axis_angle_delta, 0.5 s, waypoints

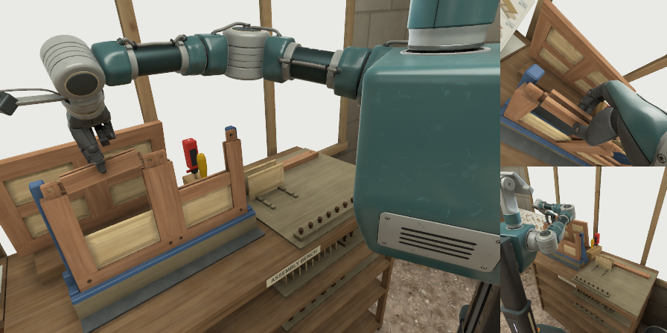R 621 78 339, -3 -9 -100, 92 -39 1, 19, tips 16 29 124, 23 64 125, 6 63 125, -10 43 56, -22 42 51. Base. Camera 69 388 567, 47 -77 -43, -87 -49 -8

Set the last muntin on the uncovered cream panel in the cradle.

position: -0.1 0.1 -1.4; rotation: 0.90 -0.43 0.01 3.3; gripper: 0.4; thumb: 0.1 1.7 -0.5; index: -0.1 -0.8 -0.2; middle: -0.1 -0.8 -0.4; ring: 0.0 0.0 0.0; little: 0.1 -0.1 0.1
